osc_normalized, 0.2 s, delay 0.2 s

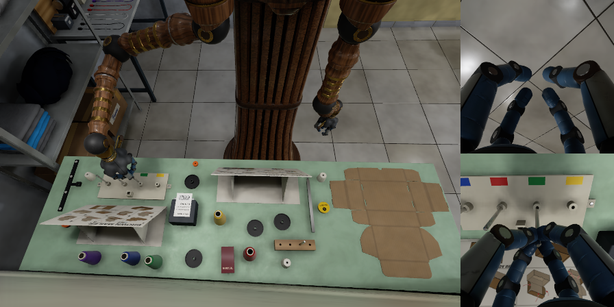R 424 -667 931, 0 1 -100, 71 71 1, 1, tips 0 -9 177, 10 -1 177, 0 12 179, -10 0 178. L -178 441 426, 0 0 -100, 0 -100 0, 30, tips 0 24 178, 25 0 179, 0 -25 179, -25 0 179. Base. Camera 845 -108 1975, -46 -7 -89, -6 100 -5

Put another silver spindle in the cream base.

[0.000, 0.000, 0.000, 0.000, 0.000, 0.000, 1.00, 0.000, 0.000, 0.000, 0.000, 0.000, 0.000, 0.000, 0.000, 0.000, 0.000, 0.000, 0.000, 0.000, 0.000, 0.000, 0.000, 0.000, 0.000, 0.69, 0.000, 0.000, 0.000, 0.000, 0.000, 0.000, 0.000, 0.000, 0.000, 0.000, 0.000, 0.000, 0.000, 0.000, 0.000]
